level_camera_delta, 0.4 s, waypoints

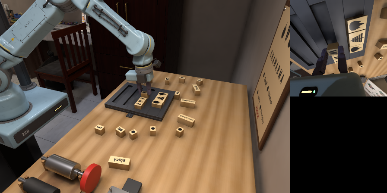R 7 391 653, 14 99 -4, 91 -15 -38, 27. Base. Camera 449, -1 54 84, 100 1 0

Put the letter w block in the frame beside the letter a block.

R497511502500500500490 B500500500
